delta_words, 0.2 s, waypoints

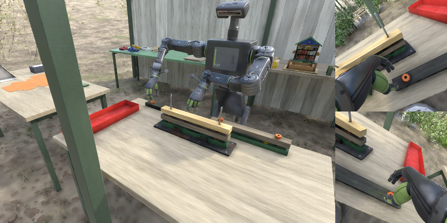R -98 529 1280, 17 98 -10, -59 2 -80, 39, tips 15 19 124, 23 74 126, 6 74 125, -10 40 66, -21 39 59. L 154 528 1097, -15 98 11, 58 0 81, 40, tips 15 -19 125, 24 -74 125, 6 -75 126, -10 -40 66, -21 -39 59. Base. Camera 1399, 0 45 89, 100 0 0

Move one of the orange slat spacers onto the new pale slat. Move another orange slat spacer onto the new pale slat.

R left 14 down 6 away 17 tipaway 0 open 1t500500500i500500500m500500500r500500500l500500500 L left 19 down 6 away 20 tipaway 0 open 1t500500500i500500500m500500499r500500500l499499500 B500500500
